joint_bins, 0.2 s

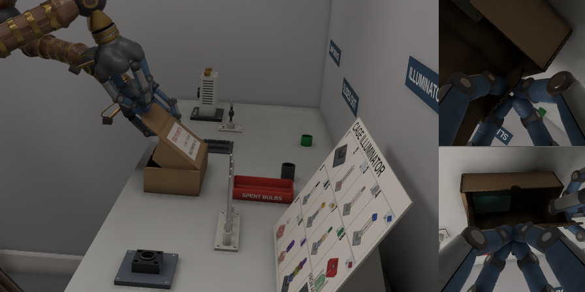R joints -27 -6 6 123 2 -90 -24, 553 -54 200, 40 19 -90, 61 67 42, 1, tips 0 -10 180, 11 1 181, 0 11 181, -12 0 180. L joints -68 -22 34 105 -17 -38 39, 618 88 101, 79 -20 -58, -57 10 -82, 5, tips 0 13 175, 17 -2 178, -1 -11 174, -11 1 174. Torso joints 628. Base. Camera 774 -1403 565, -2 95 -32, 100 4 5

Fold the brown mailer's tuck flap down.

129 128 128 124 129 132 127 0 128 128 128 129 128 128 128 128 128 128 128 128 128 128 129 129 129 126 127 0 128 130 129 130 128 129 128 126 128 126 128 129 128 128 128 128
